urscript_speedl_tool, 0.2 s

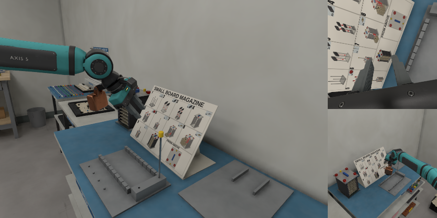R -82 235 663, 54 79 29, -26 49 -83, 36. Base. Camera 463, 1 32 95, 100 -4 0

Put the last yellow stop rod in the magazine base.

speedl(in_tool([0.231, 0.151, -0.017, -0.88, -0.20, -0.12]), a=5)
rq_move(173)
set_base([0.000, 0.000, 0.00])
